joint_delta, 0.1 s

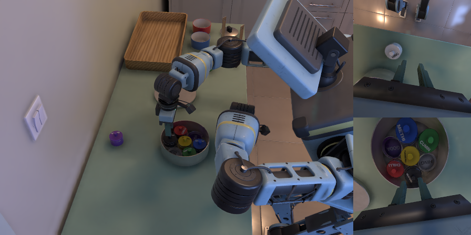R joints 119 8 -86 66 87 -93 59, 594 -20 84, 0 1 -100, 1 100 1, 30. L joints 140 30 -105 131 100 -76 98, 352 92 99, 0 0 -100, 0 100 0, 30. Torso joints 354. Base. Camera 419 854 1049, 12 -69 -71, -99 -16 -1

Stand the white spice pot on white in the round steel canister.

R521545513539516476496500 L497469508478505500510500 T499
